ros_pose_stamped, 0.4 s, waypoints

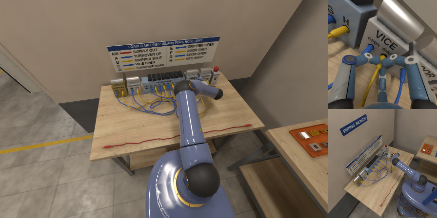R 712 -265 64, 91 15 -38, 17 -98 3, 8, tips 0 -13 132, 6 3 129, -13 8 133. Base. Head -12 52. Camera 12 135 709, 60 -13 -79, -21 -98 0
pose: {position: {x: 0.7122, y: -0.2647, z: 0.0639}, orientation: {x: -0.827, y: -0.081, z: -0.556, w: 0.033}}
gripper: {position: 0.0075}
thumb: {thumb_x: 0.0000, thumb_y: -0.0134, thumb_z: 0.1324}
index: {index_x: 0.0061, index_y: 0.0031, index_z: 0.1285}
middle: {middle_x: -0.0129, middle_y: 0.0078, middle_z: 0.1327}
base: {forward: 0.0000, left: 0.0000, turn_left: 0.000}
head: {pan: -0.209, tilt: 0.907}

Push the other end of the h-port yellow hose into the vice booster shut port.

pose: {position: {x: 0.7252, y: -0.2638, z: 0.0636}, orientation: {x: -0.828, y: -0.083, z: -0.553, w: 0.033}}
gripper: {position: 0.0004}
thumb: {thumb_x: 0.0000, thumb_y: 0.0035, thumb_z: 0.1206}
index: {index_x: -0.0079, index_y: -0.0049, index_z: 0.1165}
middle: {middle_x: 0.0093, middle_y: -0.0058, middle_z: 0.1131}
